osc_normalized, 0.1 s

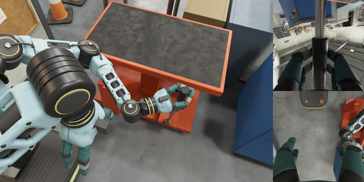R 470 70 1030, 0 0 -100, 0 100 0, 112, tips 19 -66 131, 19 66 131, -19 66 131, -19 -66 131. L 673 380 858, 79 61 7, -61 77 19, 0, tips 18 5 131, 19 -4 130, -19 -4 129, -19 5 130. Camera 602 -30 1460, -16 50 -85, 94 34 3

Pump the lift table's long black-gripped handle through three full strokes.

[0.000, 0.000, 0.000, 0.000, 0.000, 0.000, -1.00, 0.000, 0.000, 0.000, 0.000, 0.000, 0.000, 0.000, 0.000, 0.000, 0.000, 0.000, 0.000, 0.000, -0.146, -0.050, 0.066, -0.002, 0.000, 1.00, 0.000, 0.000, 0.000, 0.000, 0.000, 0.000, 0.000, 0.000, 0.000, 0.000, 0.000, 0.000]
